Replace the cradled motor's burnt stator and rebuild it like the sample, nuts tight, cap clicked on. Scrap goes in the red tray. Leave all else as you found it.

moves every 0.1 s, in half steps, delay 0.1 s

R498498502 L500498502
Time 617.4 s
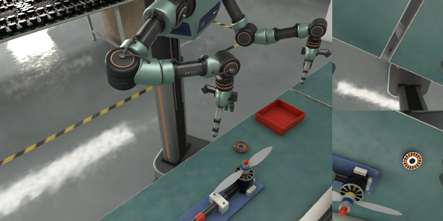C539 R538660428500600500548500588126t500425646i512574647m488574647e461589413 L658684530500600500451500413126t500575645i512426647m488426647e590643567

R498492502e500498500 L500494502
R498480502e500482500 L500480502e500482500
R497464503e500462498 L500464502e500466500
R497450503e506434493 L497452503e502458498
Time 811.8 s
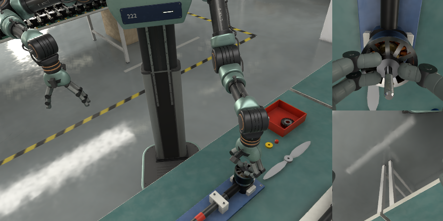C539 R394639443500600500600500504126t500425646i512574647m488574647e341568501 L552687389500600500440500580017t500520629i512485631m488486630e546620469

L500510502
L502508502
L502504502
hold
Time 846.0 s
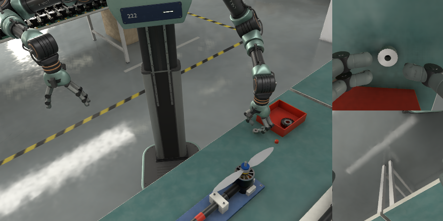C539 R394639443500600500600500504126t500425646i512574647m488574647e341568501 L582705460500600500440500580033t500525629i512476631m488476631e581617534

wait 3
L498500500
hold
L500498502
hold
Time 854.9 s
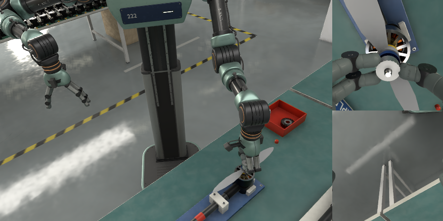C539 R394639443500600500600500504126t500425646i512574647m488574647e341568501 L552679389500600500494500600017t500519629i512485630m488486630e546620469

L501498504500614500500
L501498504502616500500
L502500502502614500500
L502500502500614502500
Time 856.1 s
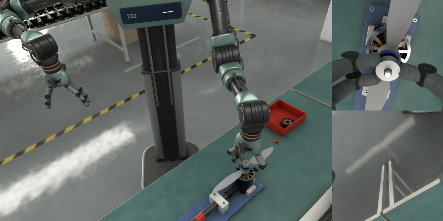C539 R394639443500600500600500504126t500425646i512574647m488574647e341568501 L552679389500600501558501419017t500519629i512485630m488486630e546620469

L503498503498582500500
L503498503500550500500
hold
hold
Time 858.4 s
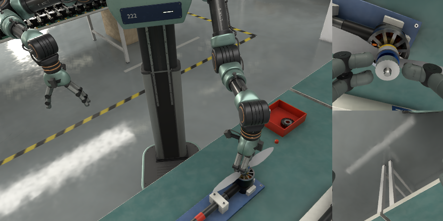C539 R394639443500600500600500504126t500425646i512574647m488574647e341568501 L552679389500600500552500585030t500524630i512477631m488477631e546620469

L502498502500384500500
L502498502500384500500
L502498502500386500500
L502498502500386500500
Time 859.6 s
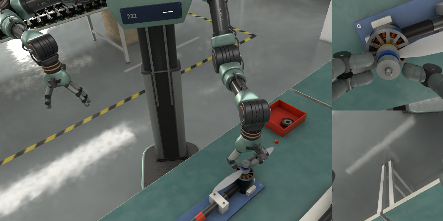C539 R394639443500600500600500504126t500425646i512574647m488574647e341568501 L552679390500600500407500464030t500524630i512477631m488477631e546620469

L502498502500388500500
L502498502500388500500t500496500i500504500m500504500
L502498502500398500500t500495500i500505500m500505500
L502498502500418500500i500505500
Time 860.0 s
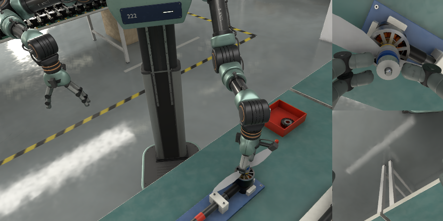C539 R394639443500600500600500504126t500425646i512574647m488574647e341568501 L552679390500600500462500407027t500523630i512479631m488478630e546620469

L502498502500452500500t500497500i500505500m500505500
L502498502t500502500i500505500m500505500
Li500505500m500505500
L502498502500506500500i500505500m500505500
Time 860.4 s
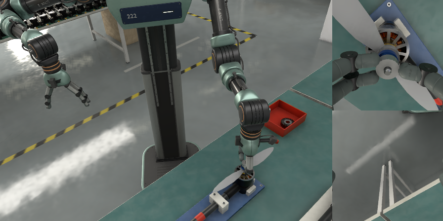C539 R394639443500600500600500504126t500425646i512574647m488574647e341568501 L552678390500600500491500400020t500521630i512484631m488484631e546620469

L502498502500532500500t500499500i500501500m500501500
L502498500500562500500t500495498i500502498m500502498
L502500500500590500500t500492496i500505497m500504497
L502500500500604500500t500490495i500507496m500507496
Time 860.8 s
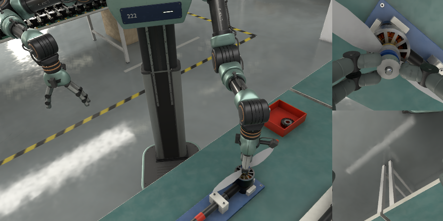C539 R394639443500600500600500504126t500425646i512574647m488574647e341568501 L552679390500600500452500412018t500520629i512486631m488485630e546620469

L502498500500612500500t500492496
L502498500500614502500t500491496i500509496m500508496
L502498502500614502500
L500498502500614502500
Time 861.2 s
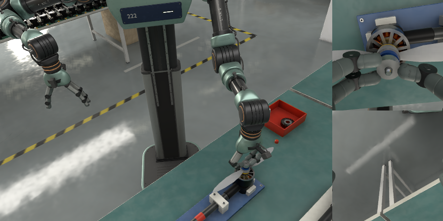C539 R394639443500600500600500504126t500425646i512574647m488574647e341568501 L552679390500600500406500465017t500520629i512486631m488485630e546620469

L500498502500614500500
L500498502500616500500
L500498502500614502500
L499498504500614502500
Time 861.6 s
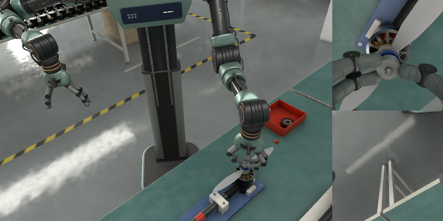C539 R394639443500600500600500504126t500425646i512574647m488574647e341568501 L552679389500600500411500545017t500519629i512486631m488485630e546620469

L501498504500614500500
L501498504502614500500
L501498504502614500500
L501498504500614500500
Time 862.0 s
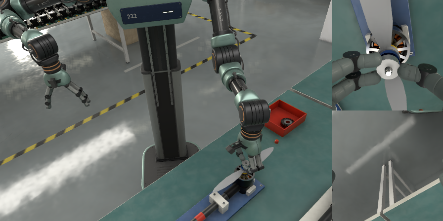C539 R394639443500600500600500504126t500425646i512574647m488574647e341568501 L552679389500600500483500599017t500519629i512486631m488485630e546620469

L501498504500614500500
L501498504502614500500
L501498504502614500500
L503498505500614500500
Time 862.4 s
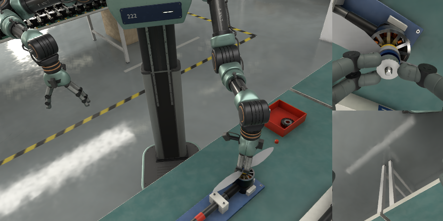C539 R394639443500600500600500504126t500425646i512574647m488574647e341568501 L552679389500600500561500579017t500519629i512486631m488485630e546620469

L503498505500616500500
L503498505500616500500
L503498503500616500500
L503498503500614500500
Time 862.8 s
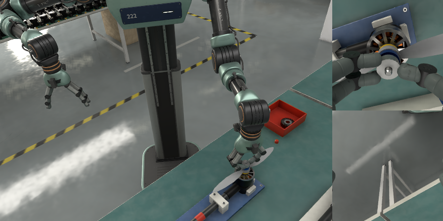C539 R394639443500600500600500504126t500425646i512574647m488574647e341568501 L551679389500600500598500518017t500519629i512486631m488485630e546620469

L503498503500614500500
L503498503500616500500
L503498503500618500500
L503498503500614500500
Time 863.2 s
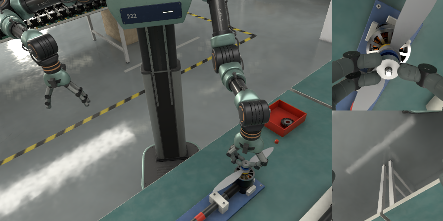C539 R394639443500600500600500504126t500425646i512574647m488574647e341568501 L551679390500600501573501432017t500519629i512486631m488485630e546620469

L503498503498600500500
L504498501498582500500
L504498501500552500500t500493497i500508496m500508496
L502498500500520500500t500494498i500507497m500507497
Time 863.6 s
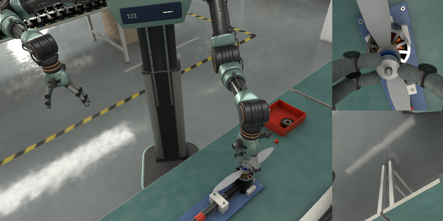C539 R394639443500600500600500504126t500425646i512574647m488574647e341568501 L552679390500600500526500403017t500519629i512486631m488485630e546620469

Lt500493497i500508496
Lt500492497m500508496
Lt500494497i500507497m500507497
Lt500498499i500502499m500502499
L504498501498498500500t500501500i500499500m500499500
Lt500503500i500498500m500498500
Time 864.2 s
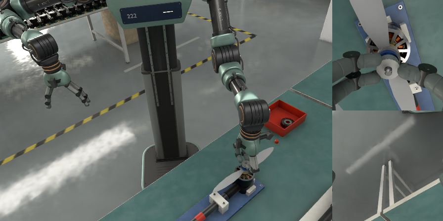C539 R394639443500600500600500504126t500425646i512574647m488574647e341568501 L552679390500600500523500403018t500520630i512485631m488485631e546620469

L502500502500492500500t500504500i500497500m500497500
L502500502500468500500t500505500i500496500m500496500
L502498502500438500500t500503500i500492500m500492500
L502498502500410500500m500494500
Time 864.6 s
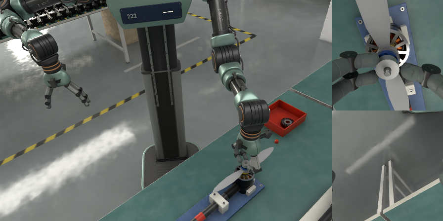C539 R394639443500600500600500504126t500425646i512574647m488574647e341568501 L552679389501600500537500407025t500524630i512482631m488482631e546620469

L502498502500394500500i500496499
L501498504500388500500
L502498502500386500500
L502500502500384500500
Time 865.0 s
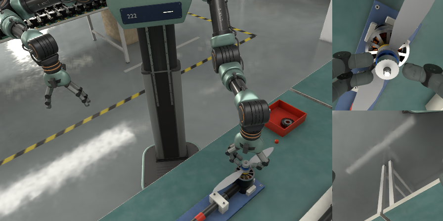C539 R394639443500600500600500504126t500425646i512574647m488574647e341568501 L552679390500600501591500459031t500525630i512477631m488477631e546620469

L502498502500386500500
L502498502498384500500
L502498502498384500500
L502500502500386500500
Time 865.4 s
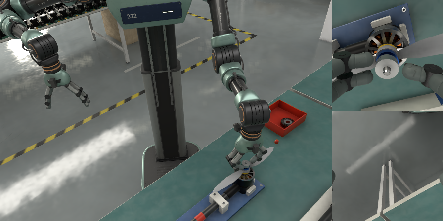C539 R394639443500600500600500504126t500425646i512574647m488574647e341568501 L552679390500600500587500549031t500525630i512477630m488476631e546620469

L502498502500386500500
L502498502500386500500
L502498502500386500500
L502498502500384500500
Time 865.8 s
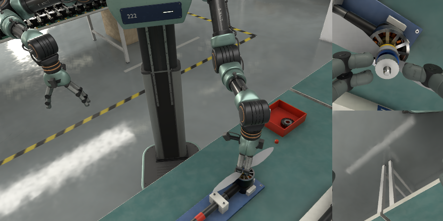C539 R394639443500600500600500504126t500425646i512574647m488574647e341568501 L552679390500600501523499597031t500525630i512477630m488476631e546620469

L502498502500386500500
L502498502500388500500
L502500502500386500500
L502498502498386500500
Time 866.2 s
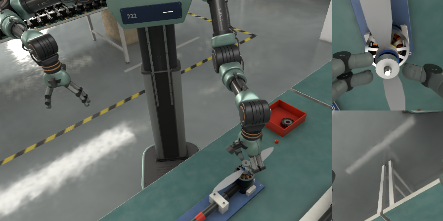C539 R394639443500600500600500504126t500425646i512574647m488574647e341568501 L552679390500600501453499588031t500525630i512477630m488476631e546620469

L502498502498386500500
L502498502500386500500
L500498502500386500500
L500498502500384500500
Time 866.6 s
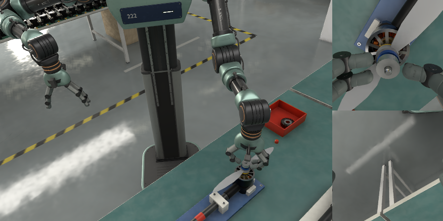C539 R394639443500600500600500504126t500425646i512574647m488574647e341568501 L552679390500600500403500525031t500525630i512477630m488476631e546620469

L502498502500384500500
L502498502500384500500
L502498502500384500500
L502498502500386500500
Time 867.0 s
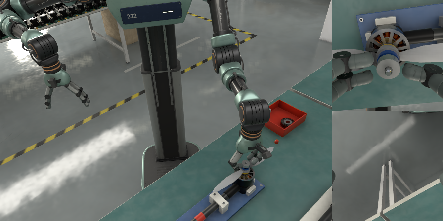C539 R394639443500600500600500504126t500425646i512574647m488574647e341568501 L552679390500600500423500436031t500525630i512477630m488476631e546620469

L502498502500390500500t500494500i500504500m500505500
L502498500500400498500t500493500i500505500
L502498500500416498500m500505500
L500498502500454500500t500501500i500505500m500505500
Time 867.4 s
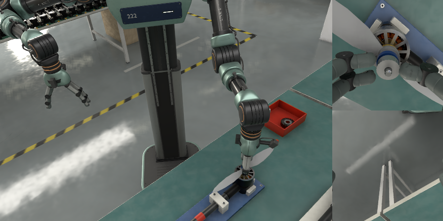C539 R394639443500600500600500504126t500425646i512574647m488574647e341568501 L552679389500600500477500403023t500520630i512480630m488480631e546620469

Li500505500m500505499
L503500505i500505500m500505499
L503500503500506500500i500499500m500505500
L502498500500532500500m500505500
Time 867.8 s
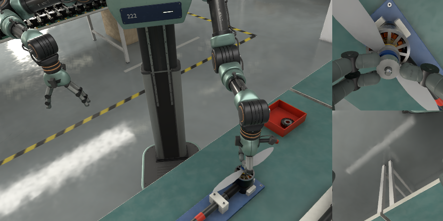C539 R394639443500600500600500504126t500425646i512574647m488574647e341568501 L552679390500600500490500401020t500522630i512485631m488485630e546620469

L502498500500562500500t500498500i500501500m500499500
L502500500500590502500t500495498i500505499m500502498
L504500501500606502500t500492496i500508497m500504497
L504498501500614500500t500491495i500508496m500506496
